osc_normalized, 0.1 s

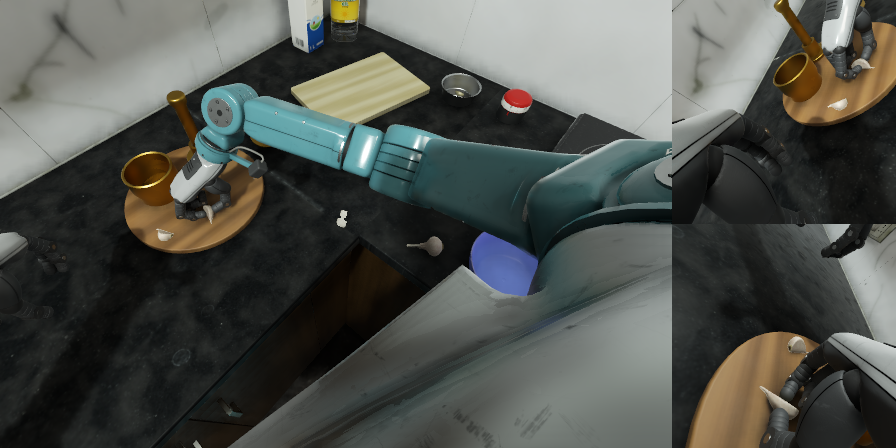R 553 -62 12, 0 -1 -100, 19 98 -1, 4, tips 18 33 106, 19 59 108, 7 44 69. L 494 170 106, 0 0 -100, -90 44 0, 50, tips 15 -14 124, 21 -79 125, 4 -79 125. Base. Head -37 57. Camera 123 -42 532, 43 -32 -84, -60 -80 0

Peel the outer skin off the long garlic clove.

[0.000, 0.004, -0.003, 0.003, 0.000, 0.004, 0.96, 0.000, 0.000, 0.000, 0.000, 0.000, 0.000, 0.000, 0.000, 0.000, 0.000, 0.000, 0.000, 0.000, 0.000, 0.000, -0.05, 0.000, 0.000, 0.000, 0.000, 0.000, 0.000, 0.000, 0.000, 0.000, 0.000, 0.000, 0.000, 0.000, 0.000]
